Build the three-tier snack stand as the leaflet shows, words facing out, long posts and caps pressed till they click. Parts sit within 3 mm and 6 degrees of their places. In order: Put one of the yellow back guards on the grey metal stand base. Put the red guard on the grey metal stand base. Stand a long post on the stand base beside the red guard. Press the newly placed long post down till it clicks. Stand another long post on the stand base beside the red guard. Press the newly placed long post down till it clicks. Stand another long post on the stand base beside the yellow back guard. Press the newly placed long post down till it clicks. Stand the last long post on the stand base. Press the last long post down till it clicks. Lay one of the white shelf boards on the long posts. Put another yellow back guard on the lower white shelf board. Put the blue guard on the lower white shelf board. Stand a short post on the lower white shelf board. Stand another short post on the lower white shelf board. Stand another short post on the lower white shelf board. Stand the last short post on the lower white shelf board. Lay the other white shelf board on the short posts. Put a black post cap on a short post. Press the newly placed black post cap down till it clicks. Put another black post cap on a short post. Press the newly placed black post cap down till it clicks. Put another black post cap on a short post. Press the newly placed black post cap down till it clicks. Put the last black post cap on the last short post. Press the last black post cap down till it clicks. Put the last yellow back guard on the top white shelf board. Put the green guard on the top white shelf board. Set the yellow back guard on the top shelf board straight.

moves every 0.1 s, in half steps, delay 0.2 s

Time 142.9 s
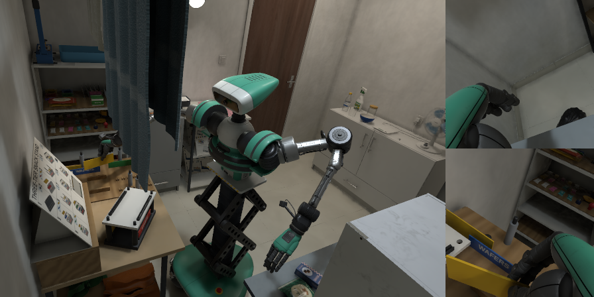C528 R363712578471594481432494573000t515541625i523554626m506555625r490542556l478542551e437657642 L579714443504600504577494563096t515512623i521394624m504394625r487393622l472396602e633613511

R558476406497474501500
R558476406497474501500
R558476406497476501500
R558478406497476501500
R558476408497476501500
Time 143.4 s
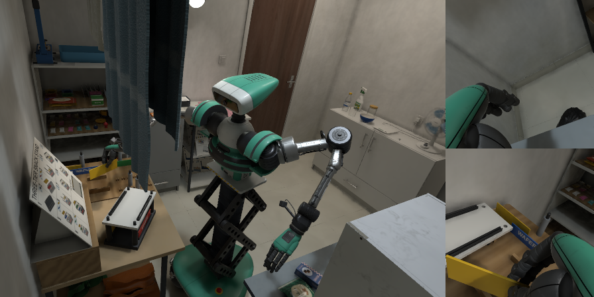C528 R378706554476593473418495557000t515541625i523554626m506555625r490542556l478542551e434661636 L579714443504600504577494563096t515512623i521394624m504394625r487393622l472396602e633614511

R558476408496476500500e485516447
R558478406496474500500e485512442
R558478408497474501500e487512439
R557478410497476501500e489516435
R552478414497478501500e490512438
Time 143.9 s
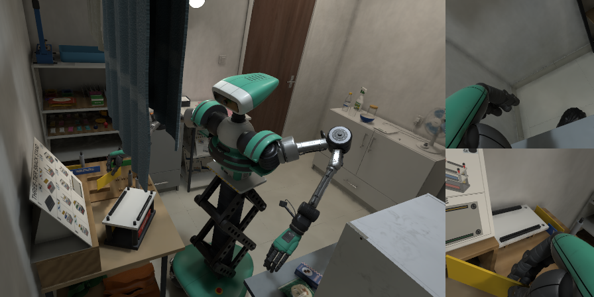C528 R393700530482592466408496538000t515541625i523554626m506555625r490542556l478542551e430666623 L579714443504600504577494563096t515512623i521394624m504394625r487393622l472396602e633613511

R541482431497476501500
R532488449496478500500
R528498456497484501500
R527508458
R521526468t501515494m500493496r500501500
